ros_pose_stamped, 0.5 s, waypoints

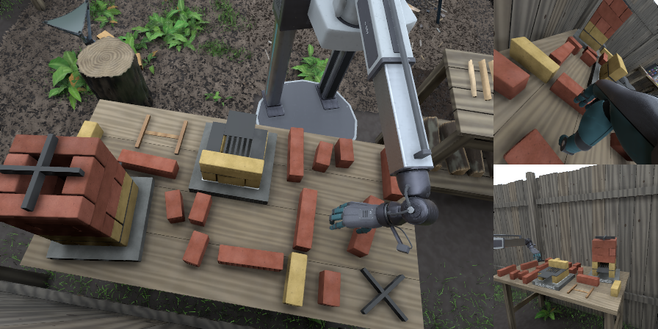R 766 -222 106, 0 0 -100, -37 -93 0, 68, tips 15 6 122, 21 89 123, 4 89 123, -12 90 119, -28 91 104. Base. Camera 917 -600 990, -42 12 -90, 19 98 4
pose: {position: {x: 0.7655, y: -0.2222, z: 0.1055}, orientation: {x: 0.982, y: -0.189, z: 0.002, w: 0.002}}
gripper: {position: 0.0684}
thumb: {thumb_x: 0.0150, thumb_y: 0.0057, thumb_z: 0.1225}
index: {index_x: 0.0208, index_y: 0.0890, index_z: 0.1228}
middle: {middle_x: 0.0042, middle_y: 0.0892, middle_z: 0.1232}
ring: {ring_x: -0.0124, ring_y: 0.0901, ring_z: 0.1194}
little: {little_x: -0.0280, little_y: 0.0909, little_z: 0.1036}
base: {forward: 0.0000, left: 0.0000, turn_left: 0.000}

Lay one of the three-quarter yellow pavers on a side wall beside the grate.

pose: {position: {x: 0.7656, y: -0.2227, z: 0.1047}, orientation: {x: 0.982, y: -0.189, z: 0.001, w: 0.001}}
thumb: {thumb_x: 0.0151, thumb_y: 0.0056, thumb_z: 0.1225}
index: {index_x: 0.0207, index_y: 0.0893, index_z: 0.1232}
middle: {middle_x: 0.0042, middle_y: 0.0889, middle_z: 0.1231}
ring: {ring_x: -0.0125, ring_y: 0.0907, ring_z: 0.1194}
base: {forward: 0.0694, left: -0.1148, turn_left: 0.001}
